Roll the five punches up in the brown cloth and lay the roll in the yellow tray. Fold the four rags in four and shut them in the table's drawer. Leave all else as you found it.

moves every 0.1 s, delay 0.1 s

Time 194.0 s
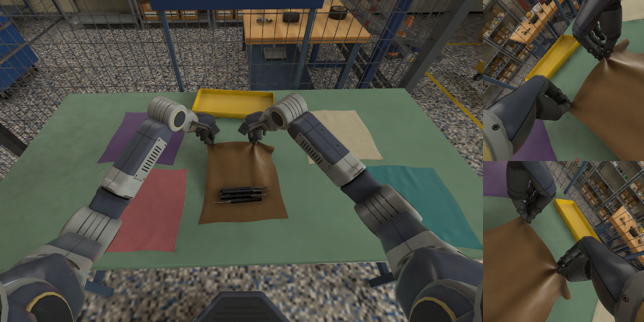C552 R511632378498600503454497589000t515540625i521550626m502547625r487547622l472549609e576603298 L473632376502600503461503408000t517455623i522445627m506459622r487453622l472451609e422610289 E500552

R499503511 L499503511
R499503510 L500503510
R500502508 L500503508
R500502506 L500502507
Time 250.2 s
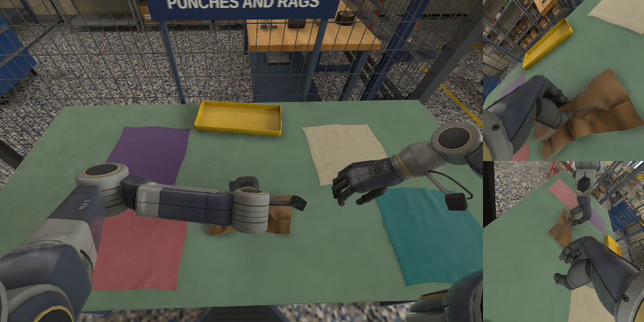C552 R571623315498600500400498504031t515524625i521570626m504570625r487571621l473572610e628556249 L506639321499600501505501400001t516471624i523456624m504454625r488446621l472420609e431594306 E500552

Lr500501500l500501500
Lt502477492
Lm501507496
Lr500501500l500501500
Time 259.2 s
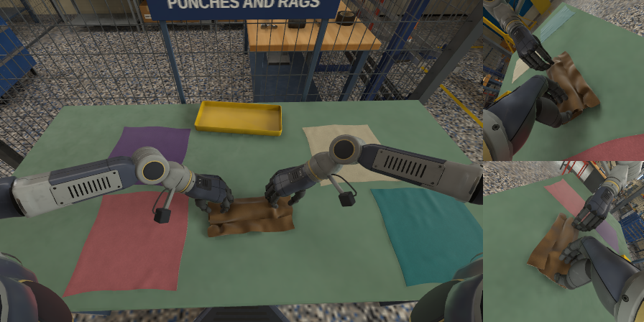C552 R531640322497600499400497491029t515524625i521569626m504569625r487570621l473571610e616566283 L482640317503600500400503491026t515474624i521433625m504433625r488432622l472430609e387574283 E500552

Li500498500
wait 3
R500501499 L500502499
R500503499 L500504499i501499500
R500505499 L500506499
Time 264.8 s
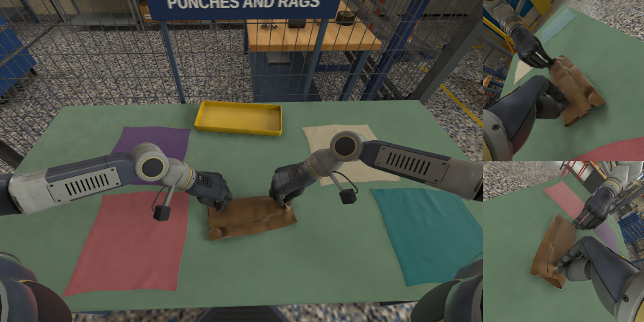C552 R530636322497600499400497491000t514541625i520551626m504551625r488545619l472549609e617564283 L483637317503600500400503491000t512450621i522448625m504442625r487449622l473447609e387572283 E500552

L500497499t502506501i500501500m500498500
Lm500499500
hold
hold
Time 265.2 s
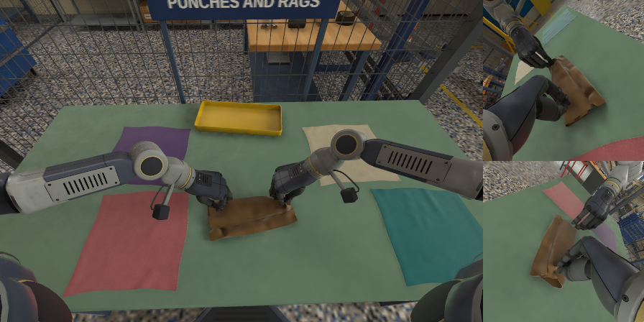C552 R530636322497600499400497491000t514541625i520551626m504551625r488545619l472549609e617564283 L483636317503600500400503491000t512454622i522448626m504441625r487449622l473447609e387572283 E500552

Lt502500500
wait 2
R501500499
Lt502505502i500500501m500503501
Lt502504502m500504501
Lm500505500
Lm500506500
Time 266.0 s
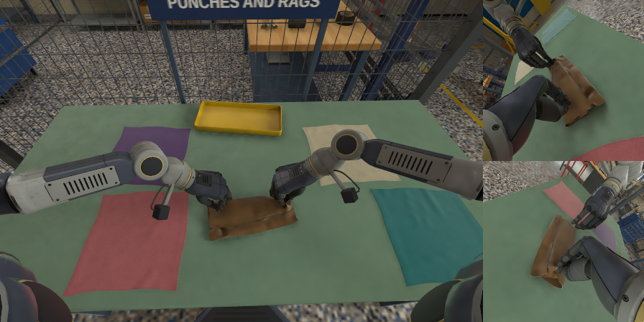C552 R531636322497600499400497491000t514541625i520551626m504551625r488545619l472549609e617564283 L483636317503600500400503491000t513458624i522448626m504445626r487449622l473447609e387572283 E500552

R500502499 Lt502493497i499507498m501503499
R501507499 Lt503481491i498513495m501505497
R501510498 Lt504472485i498517492m501507495
R502511498 Lt503482491i498512495m500505497
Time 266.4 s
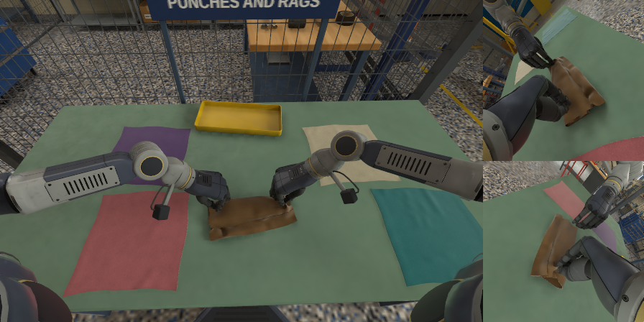C552 R531638322497600499400497491000t514541625i520551626m504551625r488545619l472549609e617566283 L483636317503600500400503491000t513455622i522450626m504448625r487449622l473447609e387572283 E500552

R502508498 Lt503492497i501507498m500502499
Lt503501500i504502500m500501500
R500501499 Lt501504500i501500500m500499500
Lt501503500i499500500
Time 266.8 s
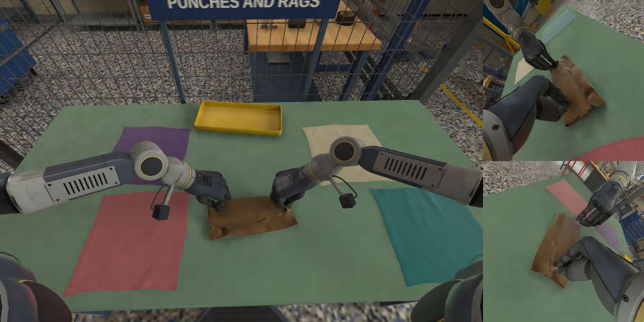C552 R531641321497600499400497491000t514541625i520551626m504551625r488545619l472549609e617567283 L483636317503600500400503491000t513456622i523450626m504447625r487449622l473447609e387572283 E500552

hold
R500499499
Rt505529486i499484493m500495497r500502501l500502500 Lm500501500
Rt503513494i501497498m500502499r499509502l499507500
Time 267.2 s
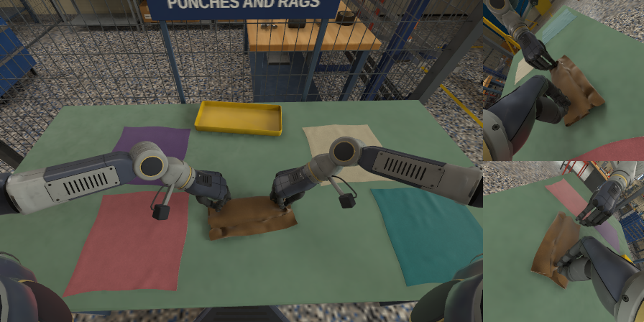C552 R531641322497600499400497491000t514541625i522551626m504551625r488546620l472549609e617567283 L483636317503600500400503491000t513457622i522449626m504446625r487449622l473447609e387572283 E500552

Rt501495499i499506499m500511500r500513501l499515501 Li500501500
Rt501486500i497514500m500512500r500517501l500515500
Rt502484501i499516500m500511501r500511501l501509500
Ri499510500m500505501r500507501l501506499 Lt501499501
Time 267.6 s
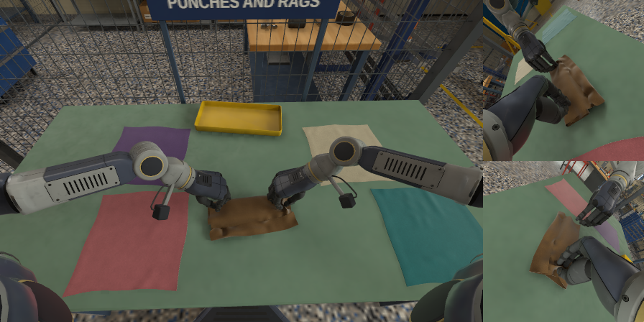C552 R531641322497600499400497491016t515532624i522563625m504564625r488563621l472564610e617567283 L483636317503600500400503491000t513458622i522450625m504447625r487449622l473447609e387572283 E500552

Rt500497500i499503500
Ri499498500
Li499501500
Ri500499500
hold
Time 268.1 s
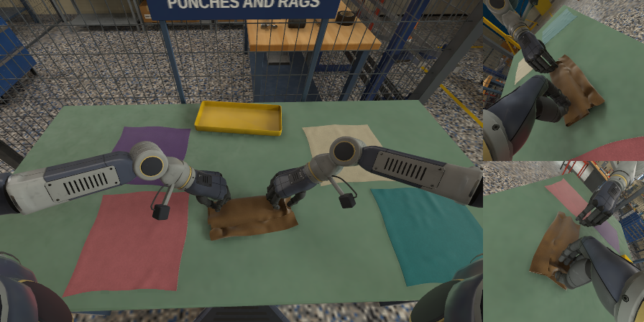C552 R531641322497600499400497491021t515529624i521565625m504565626r488565622l472567609e617567283 L483636317503600500400503491000t513457623i522450626m504447625r487449622l473447609e387572283 E500552

hold
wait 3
Re500515495
Re500525491
Re499527490 Lt502499500
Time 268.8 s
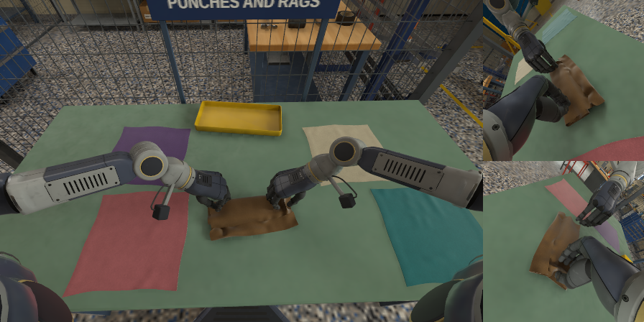C552 R531641322497600499400497491021t515529624i521565625m504565626r488565622l472567609e617573280 L483636317503600500400503491000t513457623i522450626m504447625r487449622l473447609e387572283 E500552

R500498499500501500500t500495501i500505500m500504500r500505500l500505500e497526491 L500499499i500501500
R500494499500503500500t500487501i500513500m500513500r500510500l501512500e499517491 L499496500500497500500t502508501i501493502m500492501r500491501l498492502
R500488500500507499500t500480500i500520500m500516500r500517500l500517501e502505493 L498493500500493500500t501524502i501477503m500480502r499476501l498478503
R501483501500510499500m500514500l501513500 L498491499500490501500t501533501i502470501m500470500r500473500l499473502
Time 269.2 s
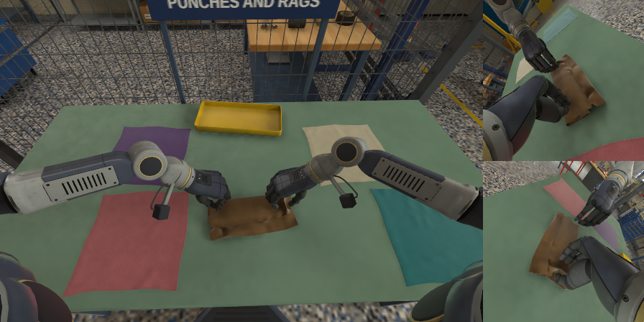C552 R531639322497600499400497496044t515517625i521577626m504576626r488575622l472579610e617580276 L483635317503600500401503486010t514465624i522442628m504439626r487439623l471438611e386571283 E500552

R502480501501511499500m500509500r500511500 L497490499500488501500t500527500i499473499r501475499l501478499
R502480501501513499500l500504499 L497487500500486501500l501488498
R501483501500515499500 L497487501500484501500t501505500i498492497m500495499l501492498
R501490501500516500500 L498491501500483501500r500497499e499490500
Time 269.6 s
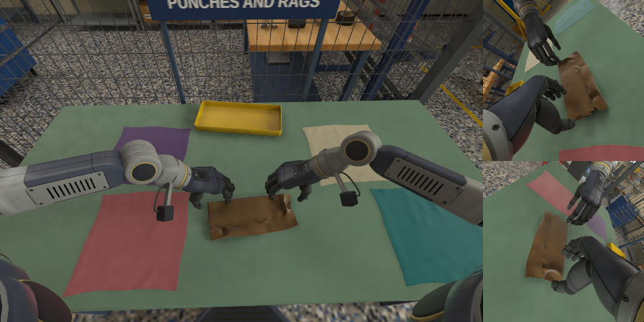C552 R532630323498600500402498519062t515508624i521585625m504585626r488586622l472588609e620575274 L481629318501600501407501463061t514492624i521416626m504415625r488415622l472414610e385565282 E500552

R500497501500516500500 L499496500500483500500e498495499
R500500500500516500500e504492496 L499499500500484500500e500505498
R500499500500516500500 L499500500500484500500
R501499501500516500500 L500500500500483500500
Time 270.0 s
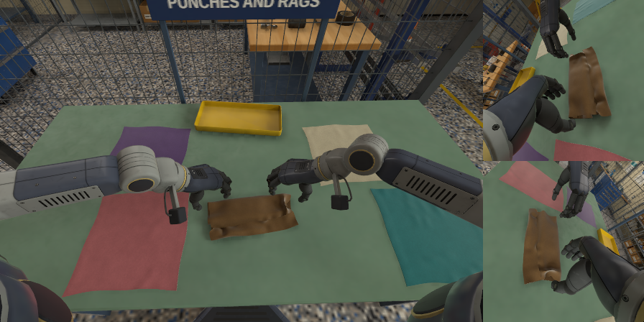C552 R532630323498600500408498539063t515508624i521585625m504585626r488586622l472588609e622572271 L481629318501600501417501444062t515492624i521415625m504415625r487414621l472413609e384567281 E500552

R500500501500517500500 L500501500501483500500
R500500500500517499500 L500501500501483500500
R500500500500516499500 L500500500500483500500e507515504
R500500500500516500500 L500500501500484501500
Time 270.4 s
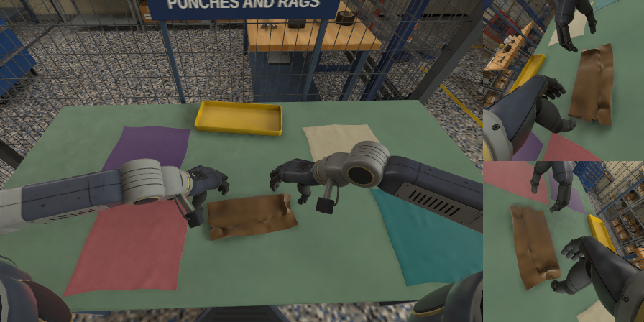C552 R533630324499600501421499561063t515508624i521585625m504585626r488586622l472588609e622572270 L481629319501600501435502424062t515492624i521415625m504415625r487414621l472413609e386575281 E500552

R500499501501516500500 L500500501500484501500
R501499501501516500500 L500500500500483500500
R500499501500516500500e496512502 L500500500501483500500
R500500500500516500500 L500500500501484500500
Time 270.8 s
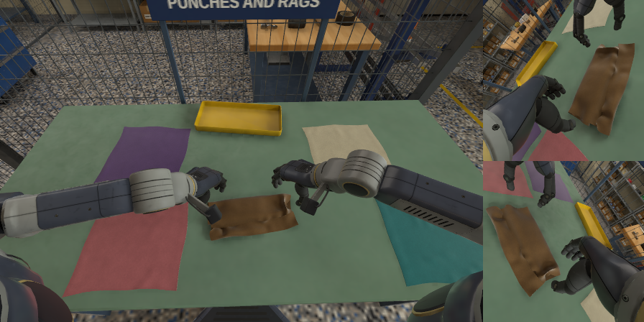C552 R533630325499600501438499578063t515508624i521585625m504585626r488586622l472588609e621578270 L481630319500600502456502410062t515492624i521415625m504415625r487414621l472413609e390582283 E500552

R500500501500516500500 L499501500500484500500
R500499500500514500500 L499501500500485500500
R500499500500512499500 L500500500500487501500
R500500500500511499500 L500500500500490501500
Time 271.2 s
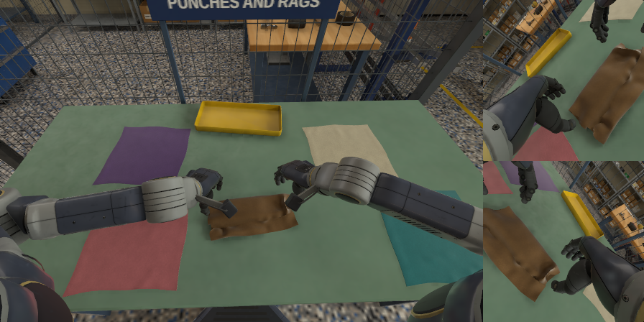C552 R533630326500600501457499590063t515508624i521585625m504585626r488586622l472588609e618584271 L480630320500600502477502403062t515492624i521415625m504415625r487414621l472413609e396588287 E500552

R500500500501508500500 L500500500500492500500
R500499500501504500500
hold
hold
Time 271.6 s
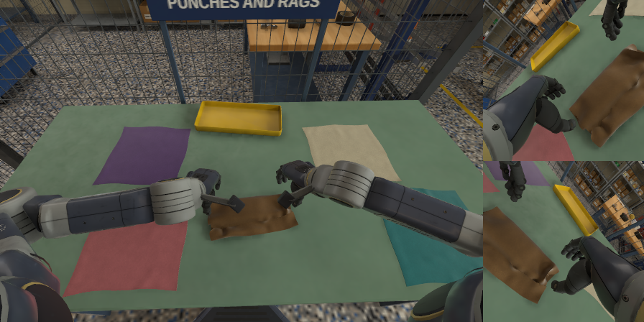C552 R533630326500600502464498593063t515508624i521585625m504585626r488586622l472588609e616586272 L480630320500600502484502401062t515492624i521415625m504415625r487414621l472413609e398590288 E500552

hold
R498506500498504499500 L501506499498501501500e501498503
R496513502496508499500e490507515 L502513499496502501500e501499502
R495516503495509499500 L502517499496502500500e501502499
R495517502496508499500 L502518499496502500500
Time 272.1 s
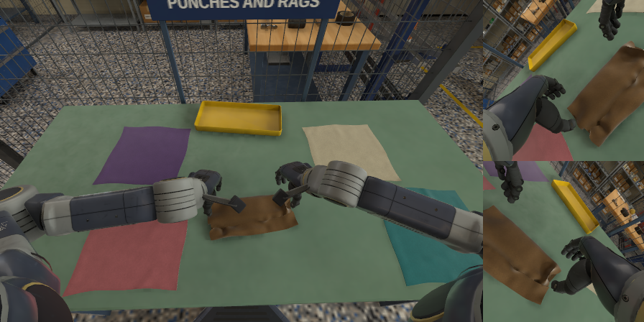C552 R532634327501600497473503596063t515508624i521585625m504585626r488586622l472588609e613588276 L481635320499600497482497402062t515492624i521415625m504415625r487414621l472413609e398590288 E500552

R497517500498505499500 L501516499
R499515499 L500514498
R500508499 L500508498
hold
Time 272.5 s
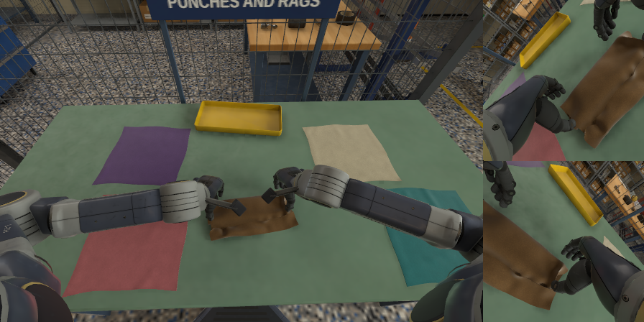C552 R531640327502600495477506597063t515508624i521585625m504585626r488586622l472588609e611592277 L482640320499600495481495402062t515492624i521415625m504415625r487414621l472413609e399592287 E500552

hold
R500502499 L500502500
R500505499 L500505500
R500507499 L499507499
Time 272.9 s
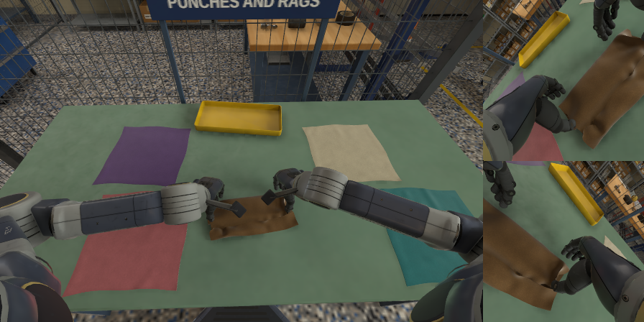C552 R531641327501600495477505597063t515508624i521585625m504585626r488586622l472588609e611593276 L482641320499600495481495402062t515492624i521415625m504415625r487414621l472413609e399592287 E500552

R500507499 L499507499
R500506499 L500506499
R500505499 L500505499
R500503499 L500503499
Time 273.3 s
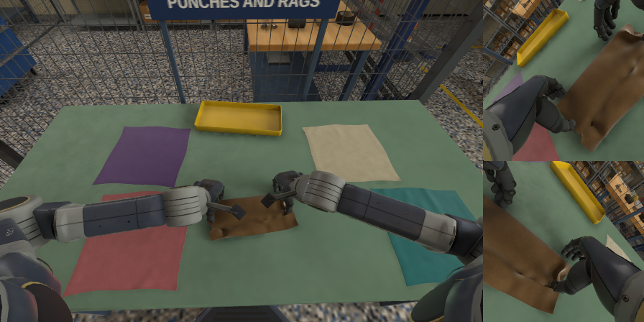C552 R531644327501600495477505597063t515508624i521585625m504585626r488586622l472588609e611594275 L482645320499600495481495402062t515492624i521415625m504415625r487414621l472413609e399594286 E500552

L500501499
Rm500501500
hold
Rt500506500i500496500m500496500r500496500l500495500 Lt500495500i500505500m500504500r500504500l501504500
R499500501i500495500m500495500r500495500l500494500 Li500506500m500505500r500505500
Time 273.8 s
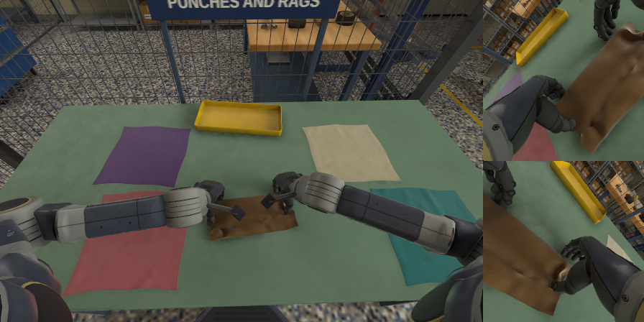C552 R531645327501600495477505597058t515510624i521584625m504584625r488584622l472585609e611594275 L482645320499600495481495402058t515490624i521416625m504416625r487416621l473415610e399594285 E500552

R498500502i500495500l500495500 L501500499t500495500r500505500l500504500
Rt500505500i500495500m500495500r500495500l500495500 Lt500496500i500505500m500505500r500505500l500504500
Ri500495500m500495500r500495500l500495500 Lt500496500i500505500m500505500r500505500
Rt500504500i500495500m500495500r500495500l500495500 Lt500496500i500505500r500505500l500504500
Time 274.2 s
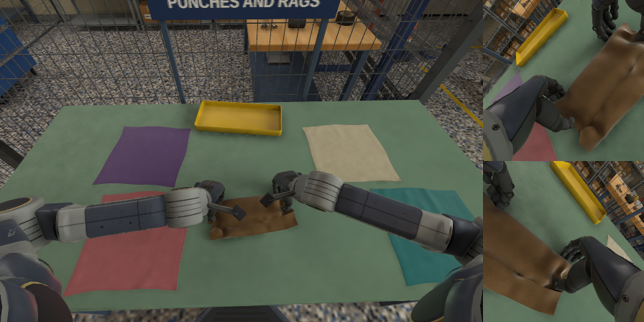C552 R531645328501600495477505597048t515515624i521578625m504578625r488578622l472579609e610594276 L482645320499600495481495402049t515486624i521422625m504422625r488421621l473419610e399594286 E500552

Rt500504500i500495500m500495500r500494500l500495500 Lt500496500i500505500m500504500r500505500l500503500
Rt500504500i500495500m500495500r500494500l500495500 Lt500496500i500505500m500504500r500505500l500503500
Rt500504500i500495500m500495500r500494500l500495500 Lt500496500i500504500m500504500r500505500l500504500
Rt500504500i500495500m500495500r500494500l500495500 Lt500496500i500504500m500504500r500505500
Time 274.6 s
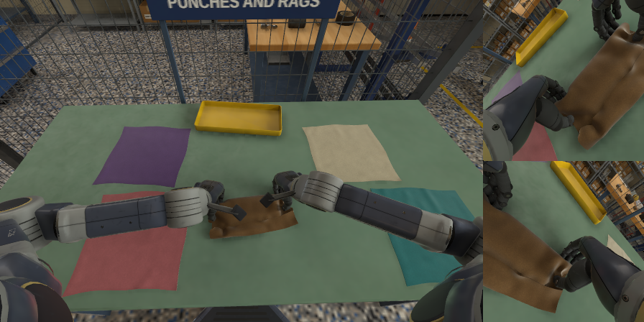C552 R531645328501600495477505597037t515520624i521572625m504571625r488570622l472572609e610594276 L482645320499600495481495402039t515482624i521428625m504427625r488428621l473424610e399594286 E500552

Rt500504500i500495500m500495500r500494500l500495500 Lt500495500i500504500m500504500r500504500l500504500
Rt500504500i500495500m500495500r500494500l500495500 Lt500495500i500504500m500504500r500504500l500504500
Rt500504500i500495500m500495500r500494500l500495500 L500500499500500500500t500495500i500504500m500504500r500504500l500504500
Rt500505500i500495500m500495500r500494500l500495500 Lt500494500i500505500m500504500r500504500l500504500
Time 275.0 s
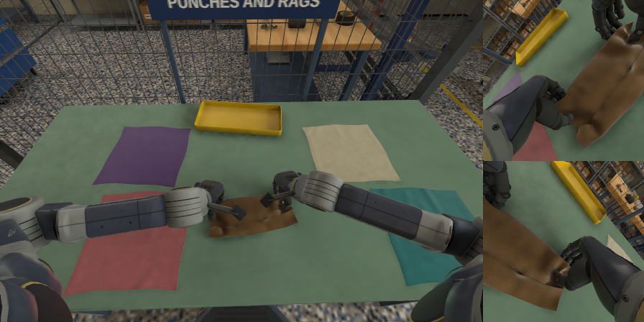C552 R531645328501600495477505597028t515523624i521566625m504566625r488564622l472567609e610594276 L482645320499600495481495402032t515478625i521432625m504432625r488433621l472429610e399594286 E500552

Rt500505500i500495500m500495500r500494499l500495500 Lt501494500i500505500m500504500r500504500l500505500
Rt500505500i500494500m500495500r500494499l500495500 Lt501494499i500505500m500504500r500504500l500505500
Rt500506500i500494500m500494500r500494500l500495500 Lt501493500i500505500m500504501r500504500l500506500
Rt500506500i500494500m500494500l501495500 Li500506500m500504501r500504500l500506500
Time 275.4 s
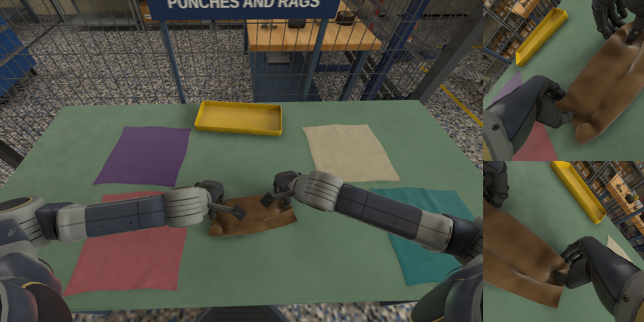C552 R531645328501600495477505597017t515528625i521560626m504560626r488556621l472560609e610594276 L482645320499600495481495402022t515473625i521437626m504437625r488438621l472435610e399594286 E500552

Rt500506500i500493500m500494500r500495500l501495500 Lt500495500i500506500m500505500r500504500l500506500
Rt499507499i500493499m500494499r500495500l500495500 Lt500493499i500507499m500506499r500504500l500506500
Rt499508499i500491499m500494499r500495500l500495500 Lt500492499i500508499m500506499r500504500l500506500
Rt499508499i500491498m500494499r500495500l500495500 Li500508499m500506500r500505500l500506500
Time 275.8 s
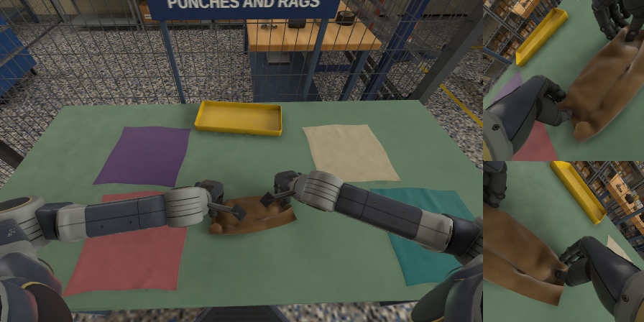C552 R531644328501600495477505597008t515532625i521556627m504554626r488550622l472554609e610594276 L482645320499600495481495402013t515470625i521442626m504442625r488443621l472442610e399594286 E500552

Rt500502500i500491498m500494500l500495500 Lt500498500m500505500r500505500l501506500
Rt500502499i500496498m500494499 Lt500499499i500508499m500506499r500505500l501506500
Rt501516495i499489496m500496497 Li500508498m500507499r500505500l500505499
Rt502528490i498484494m501494496 Li500509498m500507499r500505500
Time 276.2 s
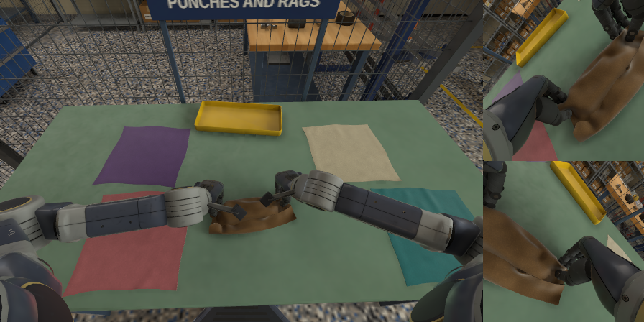C552 R531644328501600495477505597004t515531625i521550626m504549626r488547622l472549609e610594276 L482645320499600495481495402009t515471625i521446627m503447626r487449622l472450610e399594286 E500552

Rt504537484i498481491m501492495 Li500504499m501507500r500504500
Lt501485497i499508497m501503498r500503500
Lt502473491i498515494m501506496
Lt503464485i497520491m501509494
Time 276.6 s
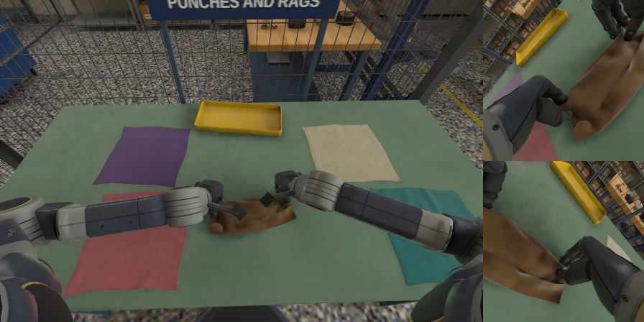C552 R531644328501600495477505597001t515534625i520551626m504550625r488547622l472549609e610594276 L482645320499600495481495402004t516469625i522449626m504449626r487453622l472451609e399594286 E500552

hold
hold
L499501499
Lt503468486i497519491
R500500499 L500500499
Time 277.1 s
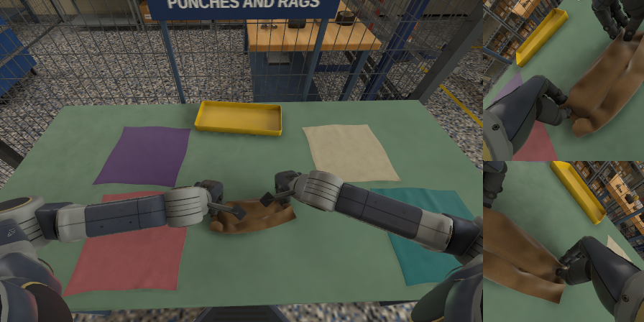C552 R531644328501600495477505597001t515535625i520552626m504550625r488547622l472549609e610594276 L482644320499600495481495402002t515466624i521449626m505449626r487453622l472451609e399594286 E500552

R500498499 L500498499i497520491m500511494
R500495499 L500495499
R500492499 L500492500
R499491499i499480491 L500491500t504468486
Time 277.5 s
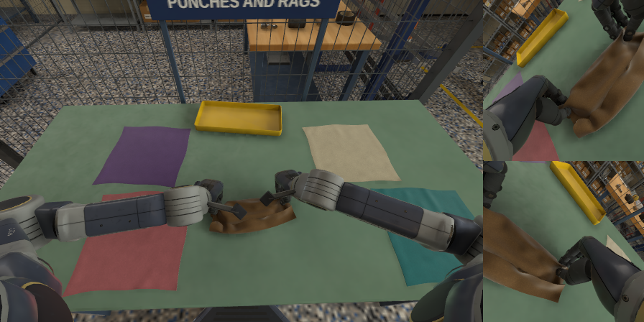C552 R531642327501600495477505597001t515535625i520551626m504550625r488547622l472549609e610593276 L482642320499600495481495402001t515466624i521449626m503450626r487453622l472451609e399593286 E500552

R499491499 L500491499e500494504
R500491499 L500491499
R500491499 L500490500m502511495
R499491499e501494505 L501490499
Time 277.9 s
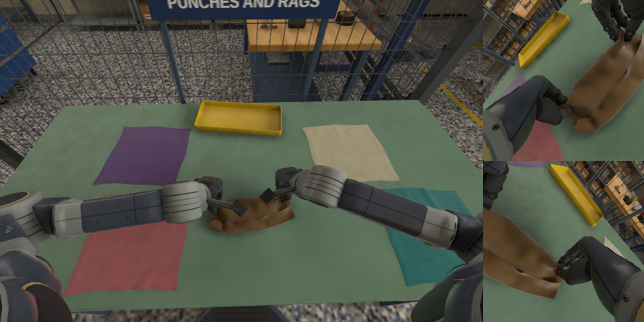C552 R530638327501600495477505597001t515535625i521551626m504550625r488547622l472549609e610592277 L482639320499600495481495402001t515466624i521449626m503450626r487453622l472451609e399592288 E500552

R499490499 L501491499
R500491499 L500491499i497520490
R500491499 L500491500t504467485
R500492499 L500492500
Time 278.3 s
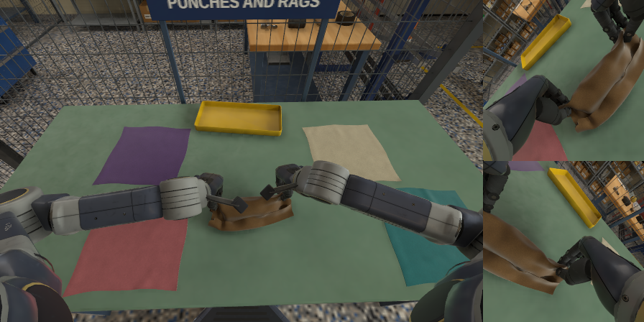C552 R530635327501600495477505597001t515535625i521551626m504550625r488547622l472549609e610590279 L482636320499600495481495402001t516465624i522449626m503450626r487453622l472451609e400591289 E500552

R499493499 L500493499i496521490
L500495499
L500497499t503468486
hold
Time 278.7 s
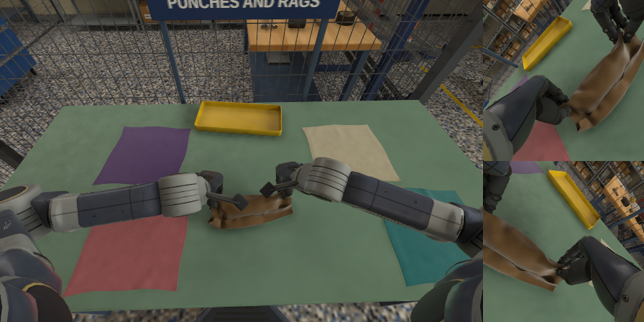C552 R530634327501600495477505597001t515535625i521551626m504550625r488547622l472549609e610590280 L482634320498600495481495402001t516465624i522448626m503450626r487453622l472451609e400590289 E500552

hold
hold
Lm502511494
hold
hold
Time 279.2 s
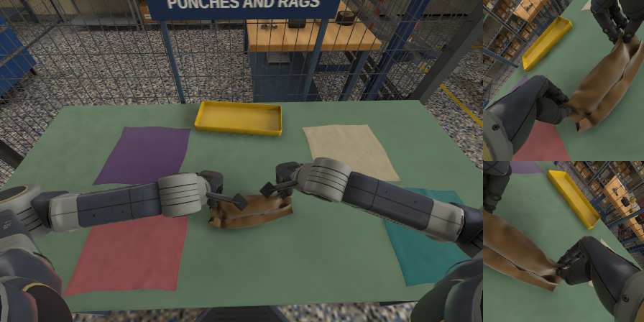C552 R530634327501600495477505597001t515535625i521551626m504550625r488547622l472549609e610590279 L482634320498600495481495402001t516465624i522448626m503450626r487453622l472451609e400590289 E500552

R500496499 L500496500t503468485
R500493500501501500500 L500492501501501500500
R501490500 L499489502502501500500
R501488500502501500500 L499488502502501500500
R500487501502501501500 L499486503502501500500
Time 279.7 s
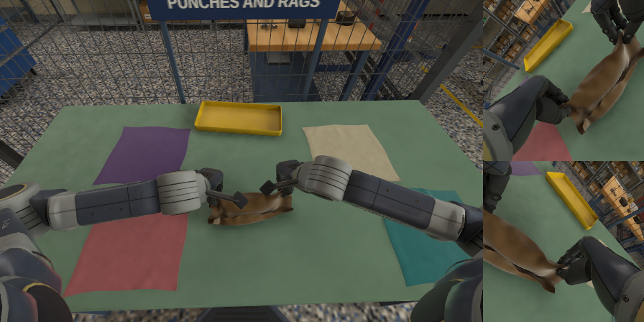C552 R530631328501600496478504597001t515535625i521551626m504550625r488547622l472549609e610589280 L482631321498600497480497402000t516465624i522448626m503451626r487453622l472451609e400589290 E500552

R500487501502502501500 L500485504502502500500
R500487501502502500500 L500486505502502501500e499490506
R500486502503501500500 L499486505503502501500e498490505
R500487503503501500500 L499486507503502500500e498492503
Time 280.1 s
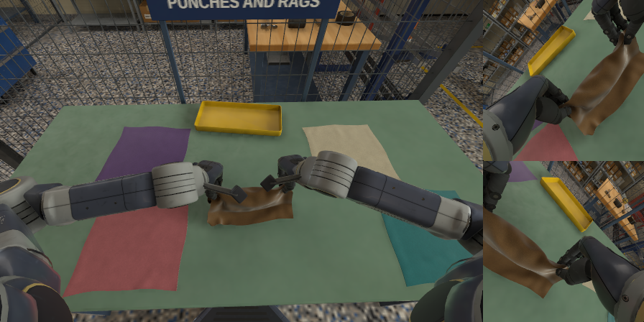C552 R530626329500600499480501598001t515535625i521551626m504550625r488547622l472549609e610588281 L482625324497600500477500403000t516465624i522448626m503451626r487453622l472451609e399585292 E500552

R500487504503502500500 L500487507503502500500e499493503
R500487505503502500500 L500488508504502500500e499493502
R500488505504503500500 L500489509504502500500
R500489505504503500500 L499489510504502500500
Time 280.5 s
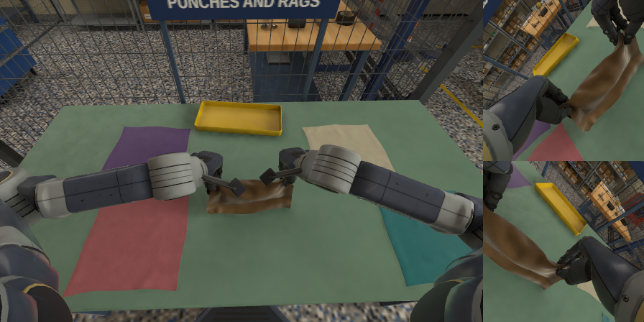C552 R530620332500600504483496598001t515535625i521551626m504550625r488547622l472549609e609586284 L482620328497600505474504403000t516465624i522448626m503451626r487453622l472451609e399582293 E500552

R500489506504502501500e499495505 L500489510504502500500
R500489507504502500500 L500490510504502500500
R500489507504502500500 L500490510503503500500
R500490507504502500500 L499490509503502500500
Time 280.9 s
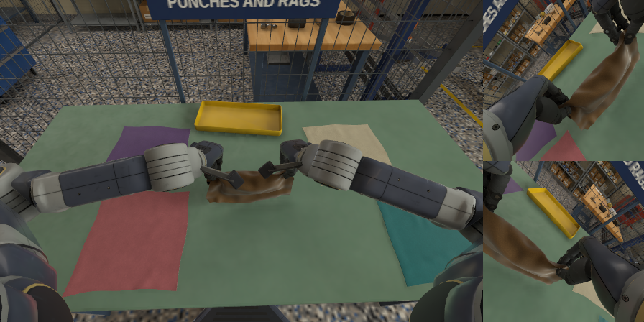C552 R530615335500599511487489599001t515535625i521551626m504550626r488547622l472549609e609584286 L482615334497599511470510405000t516465624i522448626m503451626r487453622l472451609e398580294 E500552

R500491506503502500500 L499491508503502500500
R500492504503502500500 L500493507503502500500
R501493503 L500494505503501500500
R501496501501501500500
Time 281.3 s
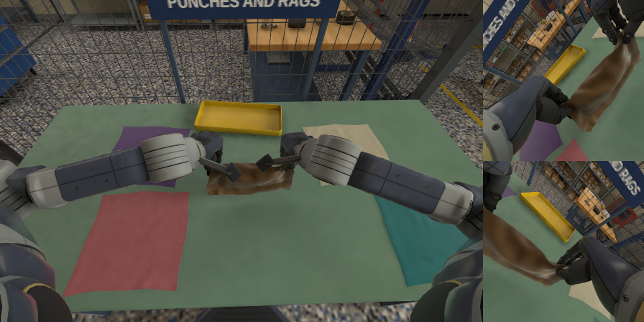C552 R530613338500599515490486598001t515535625i521551626m504550626r488547622l472549609e608584287 L482613337497599515468513406000t516465624i522448626m503451626r487453622l472451609e398579294 E500552

hold
hold
hold
hold
